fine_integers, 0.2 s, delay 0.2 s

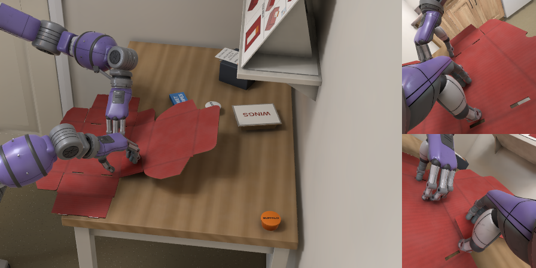R 608 -86 814, 22 20 -96, 70 65 29, 45, tips 15 17 124, 21 77 125, 5 77 126, -12 77 122. L 563 62 797, 1 0 -100, -4 100 0, 60, tips 15 -9 125, 21 -84 126, 4 -85 125, -12 -85 122. Base. Camera 897 -1270 1892, -5 78 -63, 99 9 4
60766,-8600,81436,11932,27433,4062,4499,1472,1673,12425,2122,7670,12529,461,7673,12581,-1238,7739,12154,56262,6196,79735,-664,31273,-42,5991,1514,-942,12454,2136,-8387,12554,410,-8480,12531,-1234,-8476,12153,0,0,0

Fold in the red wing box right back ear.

60424,-8996,81643,11946,27447,4058,4544,1504,1644,12505,2126,7731,12532,359,7771,12592,-1236,7743,12107,56184,6315,78428,-775,31336,265,6075,1567,-1075,12511,2001,-8756,12571,409,-8579,12630,-1237,-8462,12151,10,14,0
